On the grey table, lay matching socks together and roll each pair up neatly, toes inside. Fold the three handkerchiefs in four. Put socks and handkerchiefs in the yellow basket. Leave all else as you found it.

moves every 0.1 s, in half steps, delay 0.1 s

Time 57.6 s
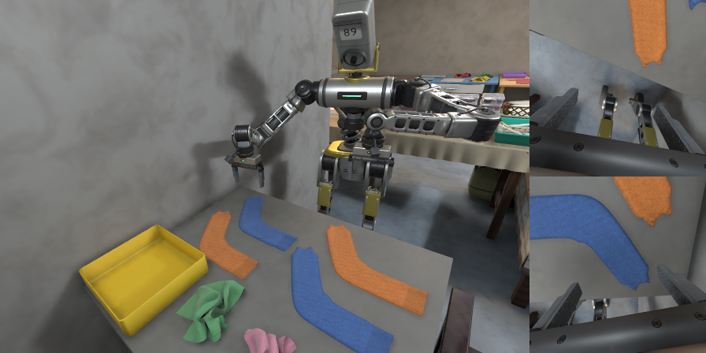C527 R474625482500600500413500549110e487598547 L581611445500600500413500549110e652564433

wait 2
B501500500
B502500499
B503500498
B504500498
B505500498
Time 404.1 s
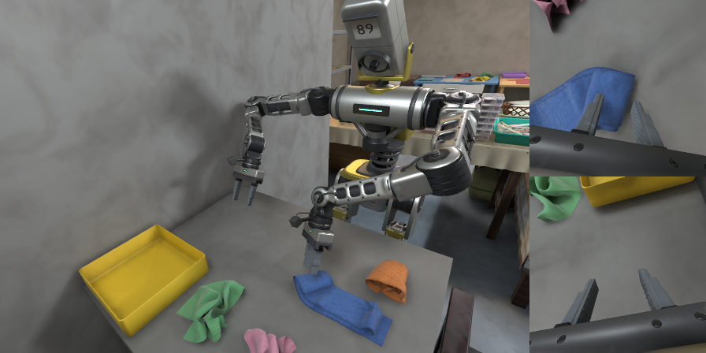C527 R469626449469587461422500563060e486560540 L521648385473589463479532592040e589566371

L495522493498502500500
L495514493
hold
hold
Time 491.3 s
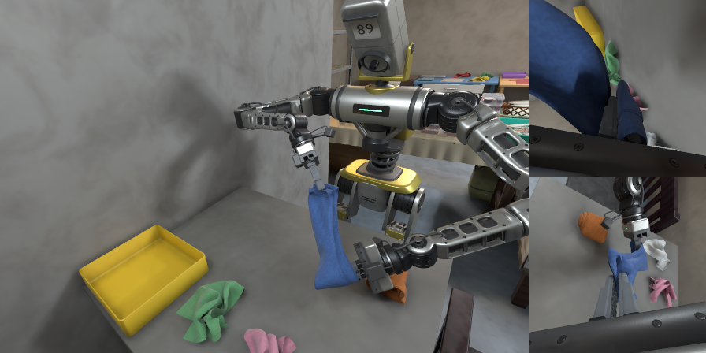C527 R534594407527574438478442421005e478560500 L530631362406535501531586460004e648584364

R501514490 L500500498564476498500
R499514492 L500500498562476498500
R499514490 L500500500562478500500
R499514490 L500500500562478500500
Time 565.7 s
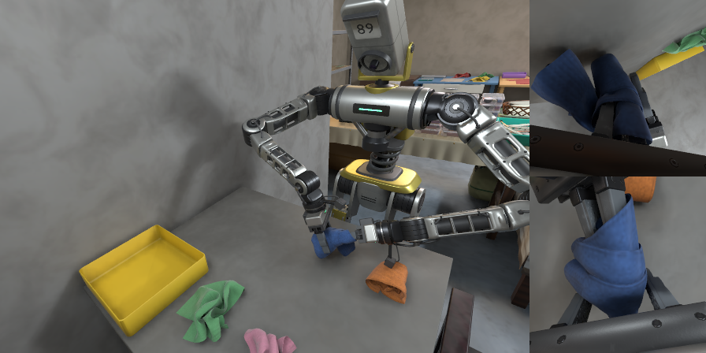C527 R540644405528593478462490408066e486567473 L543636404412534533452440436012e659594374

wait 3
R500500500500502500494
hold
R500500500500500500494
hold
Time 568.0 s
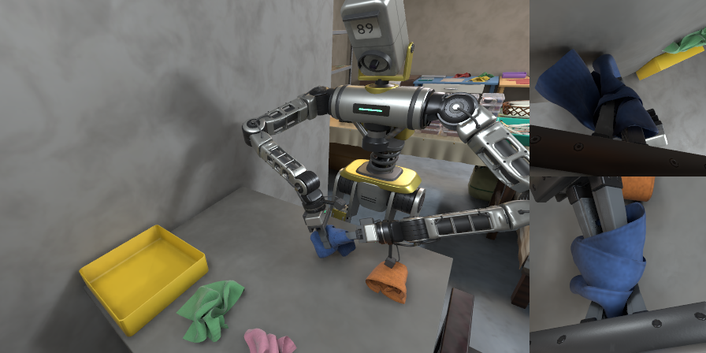C527 R540644405528594478461490408017e486568473 L543636404412535533452440436011e659594374

R502498500500498500500
hold
R502500498500500500494
hold
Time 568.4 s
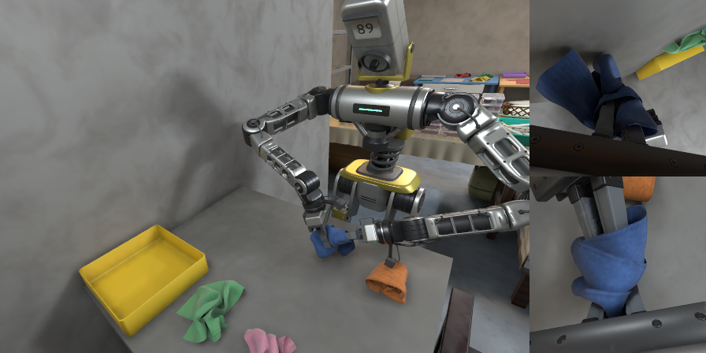C527 R540644405528594478462490408016e486568473 L543636404412534533452440436011e659594374

hold
R504498500
R504498500500498500495
hold
R502498498498500498504
hold
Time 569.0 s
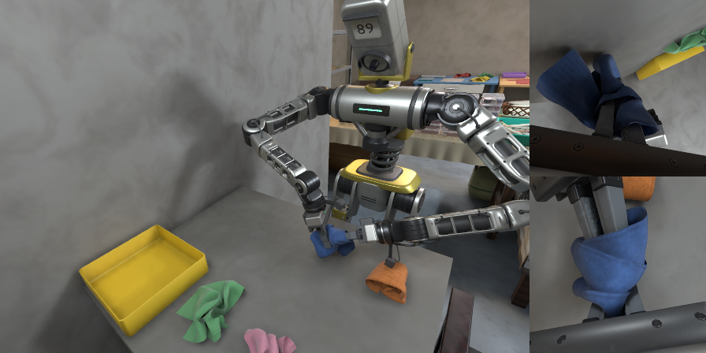C527 R540644405528594479462491408015e486568473 L543636404412535533452440436011e659594374

hold
hold
hold
L502500498
L506498497
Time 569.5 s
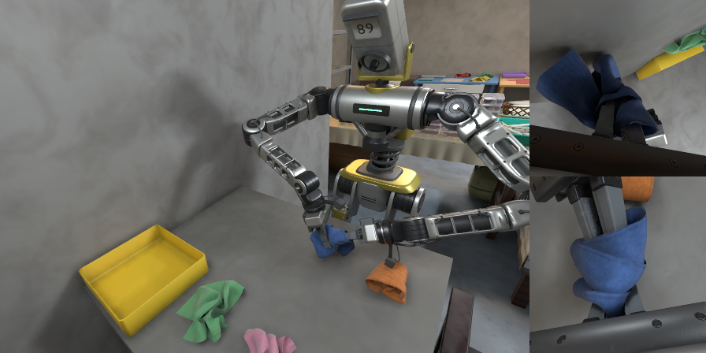C527 R540644405529593478461490408015e486568473 L543636404412534533452440436011e659594374

L513496495
L515494495
L515494495
L517494494
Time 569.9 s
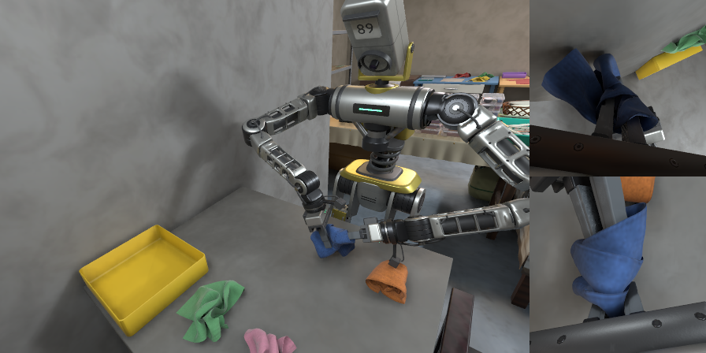C527 R540644405529593478461490408014e486568473 L545634403412534533452440436012e661593375

R500500502500500502504 L519494492
L521492494
L521490494
L523490492
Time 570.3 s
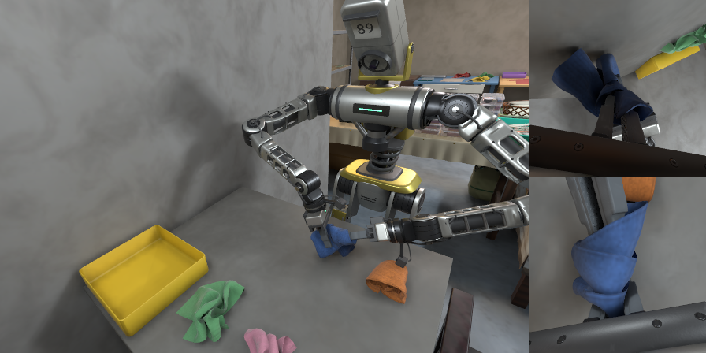C527 R540644405528593478461490408014e486568473 L550633401412535533452440436012e666592376

L525490490
L527490489
L529490489
L527490491
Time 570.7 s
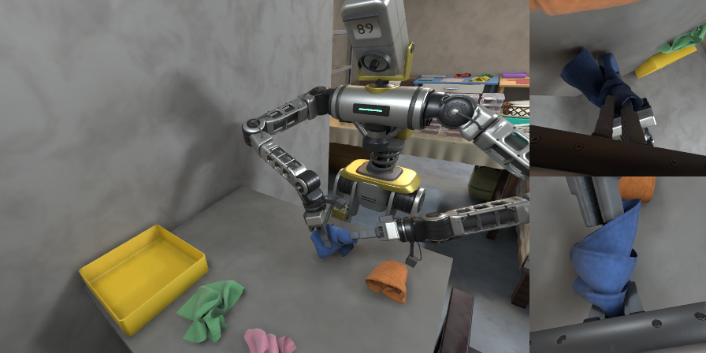C527 R540644405528593478462490408014e486568473 L555631399412535533452440436012e671589378

L523490492
L517492494
L510496497
hold
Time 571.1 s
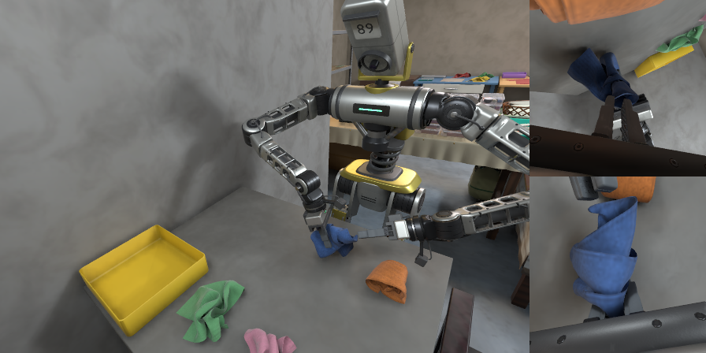C527 R540644405528593478461490408014e486568473 L560629397412535533452440436012e676586379

hold
hold
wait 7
L494502501500500500505
L490504503
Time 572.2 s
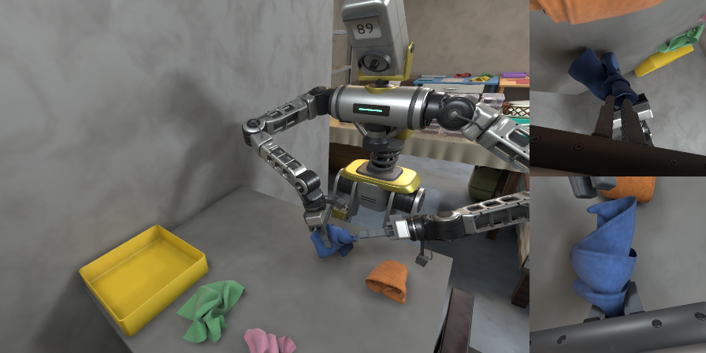C527 R540644405528593478462490408014e486568473 L560629397412534533452440436014e676586380

L485506505
L483506506
L483508506
L485506505
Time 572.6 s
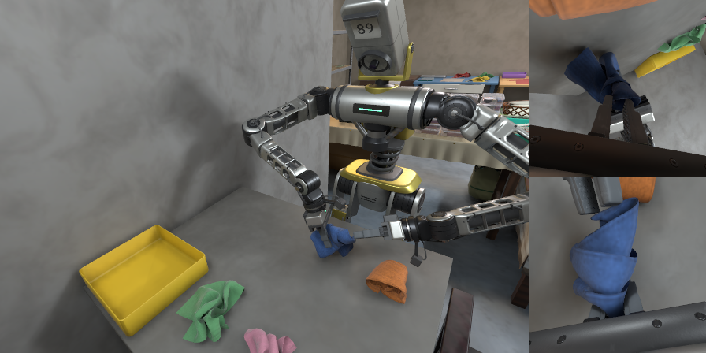C527 R540644405528593478461490408014e486568473 L557630399412534533452440436017e674588379

hold
L498502502
hold
hold
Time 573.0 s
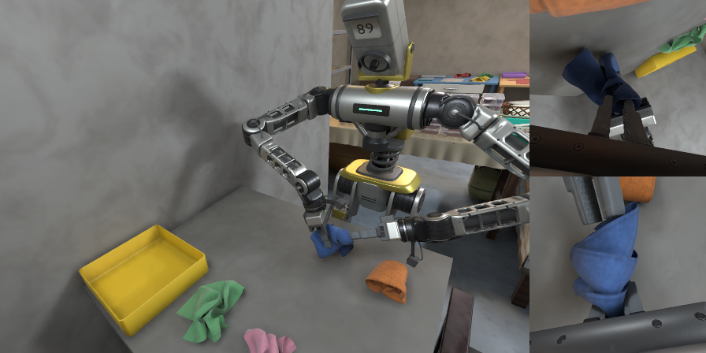C527 R540644405528593478462490408014e486568473 L555631399412534533452440436017e672589378

L500498500500500500497
hold
L500500500500500500497
hold
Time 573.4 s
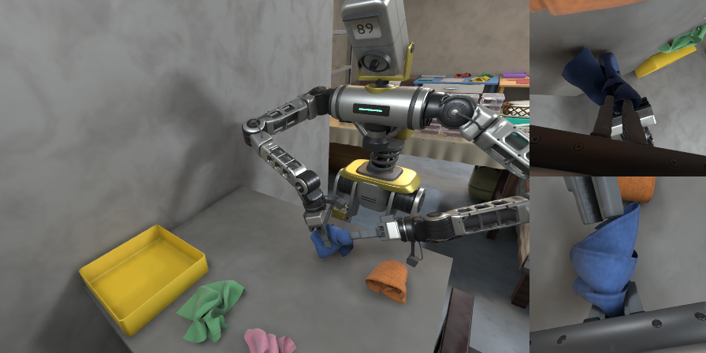C527 R540644405528593478462490408014e486568473 L555631399412534533452440436014e672589378

L500500500500500500497
hold
L500500500498500500497
hold
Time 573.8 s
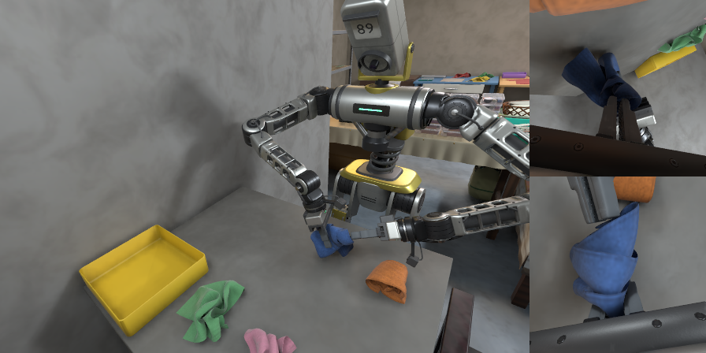C527 R540644405528593478461490408014e486568473 L555631399412534533452440436005e672589378

hold
hold
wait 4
L504498496502500500516
L509496493
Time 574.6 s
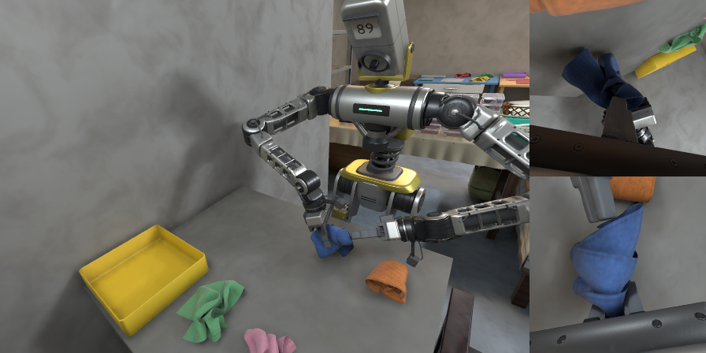C527 R540644405528593478461490408014e486568473 L555631399412535533452440436000e672589378

L513494491
L513494489
L508496481
L500498476
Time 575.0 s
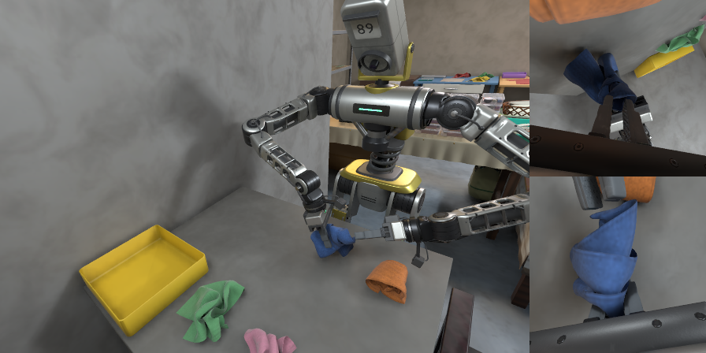C527 R540644405528593478462490408014e486568473 L557630397412534533452440436016e674588379

L494500479
L491500487
L495500493
hold
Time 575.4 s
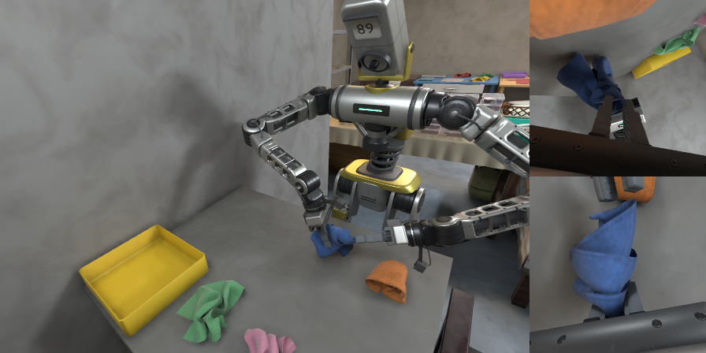C527 R540644405528593478461490408014e486568473 L557629393412534533452440436016e674588379

hold
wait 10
R500500500500500500524 L498500502
L494502503498500500500
L487504505
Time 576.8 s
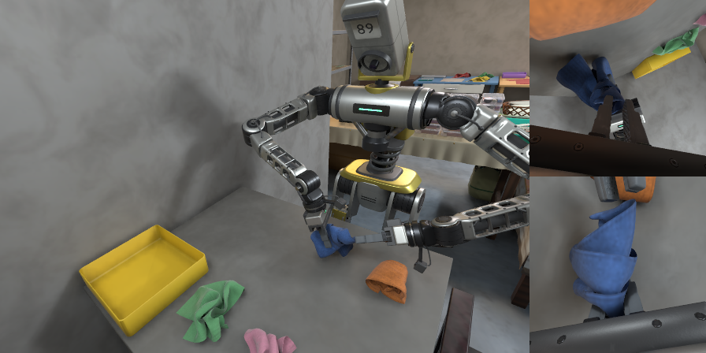C527 R540644405528593478462490408021e486568473 L556630393412535533452440436016e673588379

L483506506
L483508508
L483508510
L485508513
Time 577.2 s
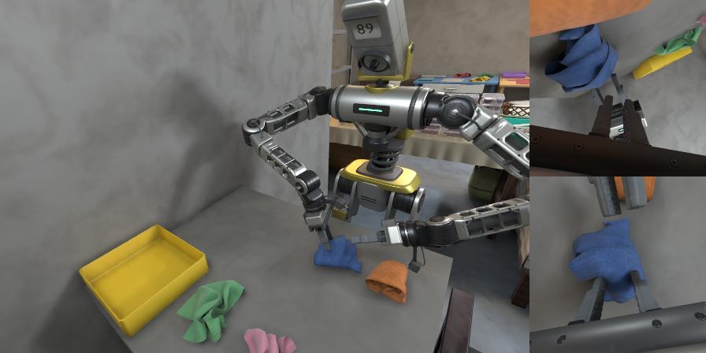C527 R540644405528593478461490408038e486568473 L553631395412535533452439436016e671590378

L485508513
L485510513
L487510513
L487508513
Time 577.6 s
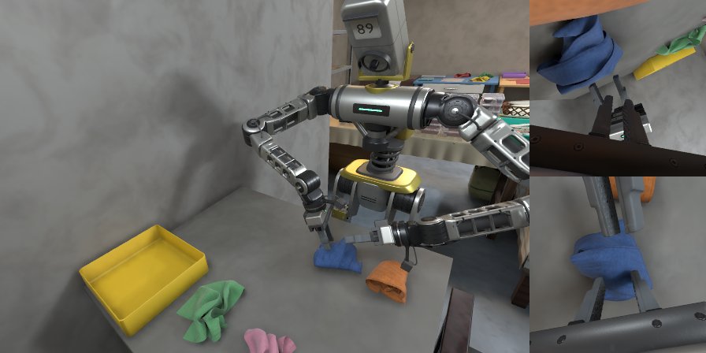C527 R540644405528593478462490408038e486568473 L550633397412535533452439436016e667592377

L487508513
L489508509
L493504505
hold
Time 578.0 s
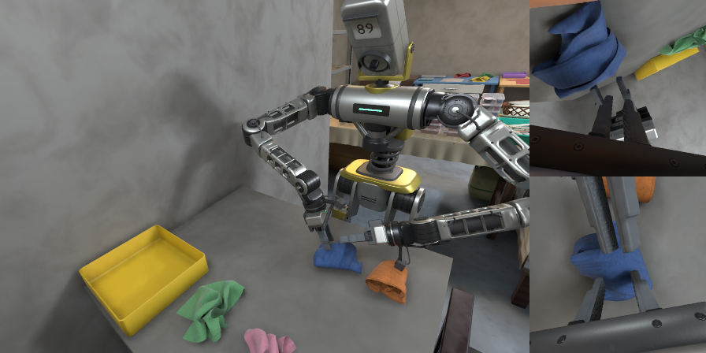C527 R540644405528593478462490408038e486568473 L547634400412535533452439436016e664594377

hold
hold
R496494500500500500522 L506496497
R490484499 L513490495
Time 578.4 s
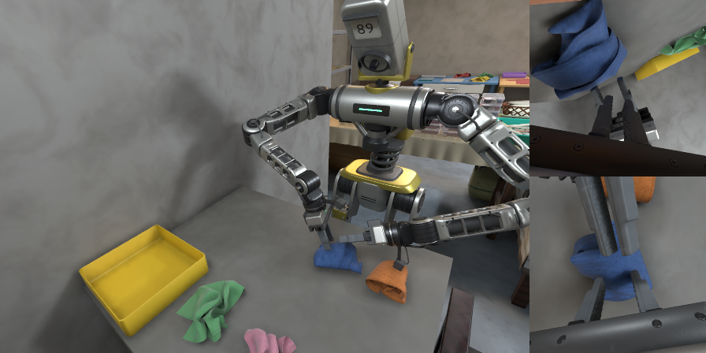C527 R540644405528593478462490408039e486568473 L547635400412535533452439436016e664594377

R480470502 L523482492
R471462505500500498500e486472519 L529474489
R467466509500500496500 L531472487
R465474511499500494500 L531476489
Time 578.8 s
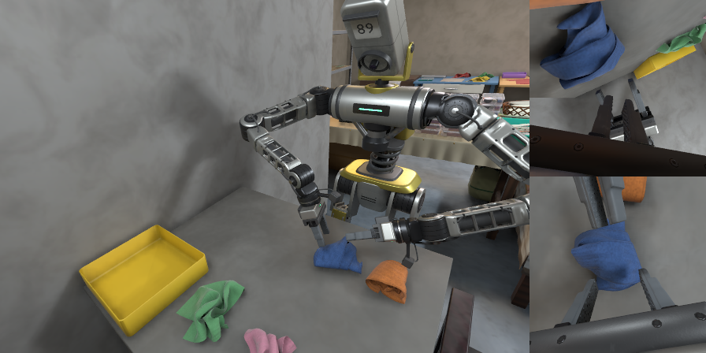C527 R535637406529593478461490408060e484564476 L552630398412535532452439436016e669590377

R463480512497498488500 L529478489
R460480514496498483500 L527478489
R456484518494500481500 L525480490
R454488522494500483500 L523482492
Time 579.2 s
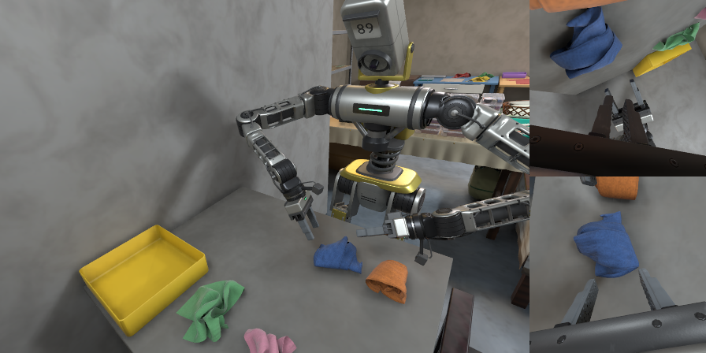C527 R528633408536590476461491408060e481563485 L558626396412535533452439436016e675585378

R451492523496500483500 L523484490
R453494524496500483500 L521486492
R462496518497500488500 L515490495
R477498514499498492500 L508496497
